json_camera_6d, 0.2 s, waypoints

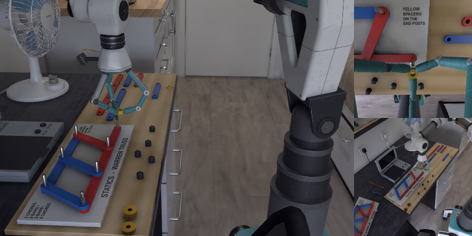R -155 6 1024, 0 89 45, 56 -38 74, 14, tips 0 -11 166, 9 6 167, -15 9 167. Base. Camera 513, 0 -90 -44
{"arm": {"position": [-0.155, 0.006, 1.024], "rotation": [-0.831, -0.247, 0.498, 0.556, -0.376, 0.742], "gripper": 0.014, "thumb": [0.000, -0.011, 0.166], "index": [0.009, 0.006, 0.167], "middle": [-0.015, 0.009, 0.167]}, "base": [0.000, 0.000, 0.000]}

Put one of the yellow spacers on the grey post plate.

{"arm": {"position": [-0.165, 0.009, 1.027], "rotation": [-0.832, -0.254, 0.494, 0.555, -0.387, 0.736], "gripper": 0.000, "thumb": [0.000, -0.008, 0.165], "index": [0.004, 0.005, 0.164], "middle": [-0.008, 0.006, 0.164]}, "base": [0.000, 0.000, 0.000]}
